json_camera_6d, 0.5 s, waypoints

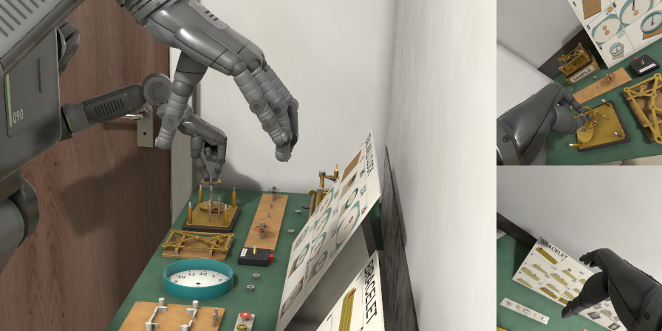R -24 -24 738, -2 96 29, 99 6 -12, 96, tips 15 -12 123, 21 106 124, 4 106 125, -13 107 122, -28 104 102. L -84 19 1701, 4 95 30, -100 6 -3, 0, tips 15 -37 124, 16 -55 126, 7 -44 65, -10 -42 58, -22 -41 52. Base. Camera 621, 2 -96 -28
{"right": {"position": [-0.024, -0.024, 0.738], "rotation": [0.132, -0.281, 0.951, 0.991, 0.058, -0.120], "gripper": 0.096, "thumb": [0.015, -0.012, 0.123], "index": [0.021, 0.106, 0.124], "middle": [0.004, 0.106, 0.125], "ring": [-0.013, 0.107, 0.122], "little": [-0.028, 0.104, 0.102]}, "left": {"position": [-0.084, 0.019, 1.701], "rotation": [0.044, 0.302, -0.952, -0.998, 0.055, -0.029], "gripper": 0.000, "thumb": [0.015, -0.037, 0.124], "index": [0.016, -0.055, 0.126], "middle": [0.007, -0.044, 0.065], "ring": [-0.010, -0.042, 0.058], "little": [-0.022, -0.041, 0.052]}, "base": [0.000, 0.000, 0.000]}

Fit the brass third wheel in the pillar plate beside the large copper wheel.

{"right": {"position": [-0.023, -0.024, 0.738], "rotation": [0.132, -0.281, 0.951, 0.991, 0.059, -0.120], "gripper": 0.096, "thumb": [0.015, -0.012, 0.123], "index": [0.021, 0.106, 0.124], "middle": [0.004, 0.106, 0.125], "ring": [-0.013, 0.107, 0.122], "little": [-0.028, 0.104, 0.102]}, "left": {"position": [-0.085, 0.023, 1.701], "rotation": [0.041, 0.315, -0.948, -0.998, 0.055, -0.025], "gripper": 0.000, "thumb": [0.017, -0.044, 0.122], "index": [0.017, -0.049, 0.123], "middle": [0.007, -0.044, 0.066], "ring": [-0.010, -0.042, 0.058], "little": [-0.022, -0.041, 0.052]}, "base": [0.000, 0.000, 0.000]}
